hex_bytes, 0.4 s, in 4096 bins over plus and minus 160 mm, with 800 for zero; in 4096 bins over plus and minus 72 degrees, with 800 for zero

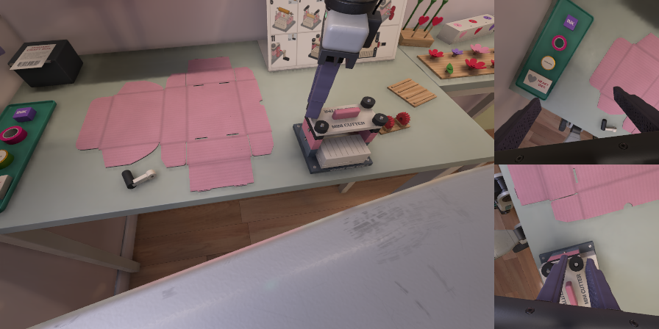R 132 280 323, 0 100 0, 25 0 97, 32. L -443 172 282, 0 100 0, 65 0 76, 128. Base. Head -20 57. Camera 390, 0 84 54, 100 0 0

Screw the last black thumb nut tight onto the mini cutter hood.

8037FD7FE808801249BF6800800800800800800000800800800800800
